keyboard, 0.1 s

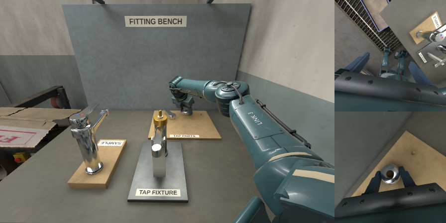R 111 339 714, 31 86 40, 77 1 -63, 50. L -329 34 117, 0 100 0, 81 0 59, 110. Base. Head -36 26. Camera 370, 0 43 90, 100 0 0

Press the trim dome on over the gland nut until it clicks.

R> r5 x9
